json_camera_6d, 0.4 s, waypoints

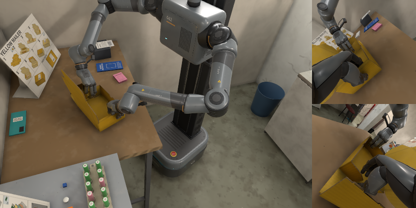R -364 -59 1266, -22 77 60, 64 57 -50, 31, tips 17 23 123, 26 70 124, 6 70 125, -13 40 66. L -196 61 1166, -17 69 71, 60 64 -48, 4, tips 17 -42 122, 25 -63 124, 6 -62 124, -14 -43 57. Base. Camera 1743, 5 -69 -72
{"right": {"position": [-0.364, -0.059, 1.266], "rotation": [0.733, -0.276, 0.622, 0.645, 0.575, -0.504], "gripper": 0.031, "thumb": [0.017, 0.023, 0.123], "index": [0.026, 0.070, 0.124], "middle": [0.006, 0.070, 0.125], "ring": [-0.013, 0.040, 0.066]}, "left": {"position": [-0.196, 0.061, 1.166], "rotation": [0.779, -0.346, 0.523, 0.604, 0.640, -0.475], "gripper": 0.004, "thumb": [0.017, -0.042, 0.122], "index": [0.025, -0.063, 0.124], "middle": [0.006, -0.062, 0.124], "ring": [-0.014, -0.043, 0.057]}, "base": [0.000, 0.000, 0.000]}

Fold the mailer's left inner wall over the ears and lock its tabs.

{"right": {"position": [-0.385, -0.046, 1.260], "rotation": [0.715, -0.246, 0.654, 0.654, 0.564, -0.504], "gripper": 0.030, "thumb": [0.017, 0.023, 0.123], "index": [0.026, 0.070, 0.124], "middle": [0.006, 0.070, 0.125], "ring": [-0.013, 0.040, 0.066]}, "left": {"position": [-0.196, 0.061, 1.165], "rotation": [0.779, -0.345, 0.524, 0.604, 0.640, -0.475], "gripper": 0.000, "thumb": [0.018, -0.055, 0.116], "index": [0.025, -0.054, 0.122], "middle": [0.006, -0.052, 0.120], "ring": [-0.013, -0.043, 0.057]}, "base": [0.000, 0.000, 0.000]}
